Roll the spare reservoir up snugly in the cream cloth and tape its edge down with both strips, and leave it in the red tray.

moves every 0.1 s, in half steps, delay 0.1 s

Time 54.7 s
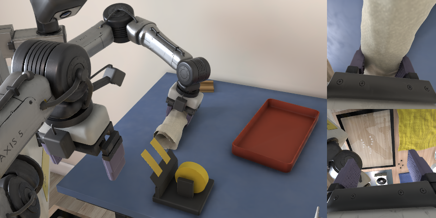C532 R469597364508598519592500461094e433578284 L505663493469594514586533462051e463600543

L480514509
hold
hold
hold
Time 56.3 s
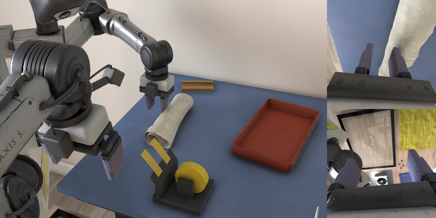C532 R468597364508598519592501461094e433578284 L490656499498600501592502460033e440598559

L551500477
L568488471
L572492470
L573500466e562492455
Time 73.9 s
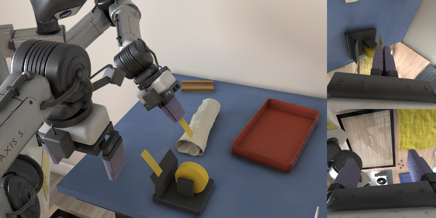C532 R469597364508598519592500461094e433578284 L509629450560575472568434469001e458585541

L536510614499498496500
L536510614499498496500e431542570
L534514613497498494500e432540560
L536520609
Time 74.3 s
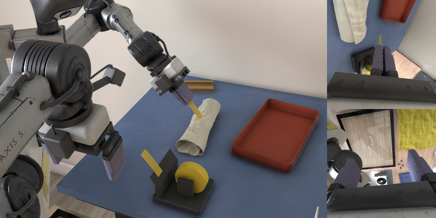C532 R469597364508598519592500461094e433578284 L516632474563572472566431471001e444595556

L534530599499500496500
L533538586
L526536565
L520530545
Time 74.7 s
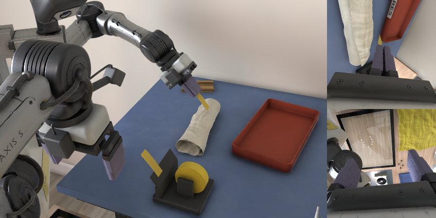C532 R469597364508598519592500461094e433578284 L523639492564571471565429472001e436603563

L510518524
hold
hold
hold
hold
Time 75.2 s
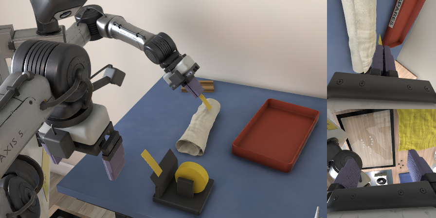C532 R469597364508598519592500461094e433578284 L524641495564571471565430472001e435605564

L496510501
L489522506
L480530509
L476530510
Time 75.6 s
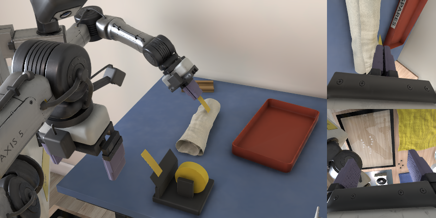C532 R469597364508598519592500461094e433578284 L522645496564571471565429472001e433607565

L475530511e479512510
L475530511e476508510
L479532510501500504500
L484536507506500511500
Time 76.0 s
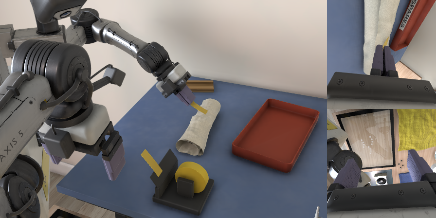C532 R469597364508598519592500461094e433578284 L517651498564572472566430471001e429609567

L492540503509500520500
L500542500511500525500
L507538496513500527500
L510530496510500524540
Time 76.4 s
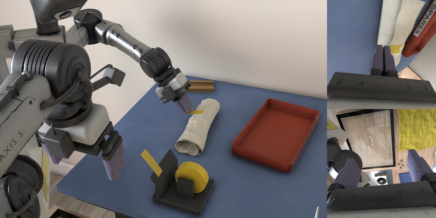C532 R469597364508598519592500461094e433578284 L516658499553581476574442467001e432609566

L506518497507500516540
L501508499503500506540
L500500500501500501540
L499500501500500500540
